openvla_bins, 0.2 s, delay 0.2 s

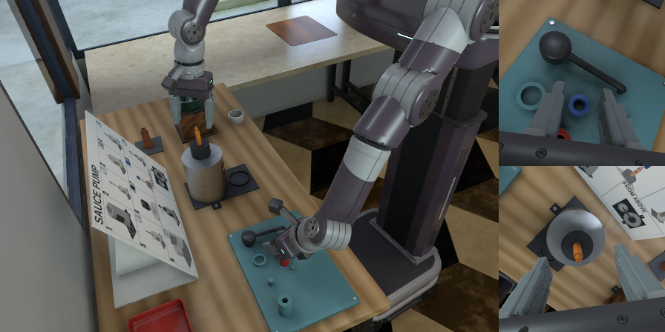R -139 -115 927, -3 80 60, -98 -14 14, 74. L 64 181 889, -37 27 89, 74 -48 46, 40. Base. Camera 743, -8 -75 -65

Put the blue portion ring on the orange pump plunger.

128 128 128 128 128 128 201 128 128 128 129 128 128 47 128 128 128
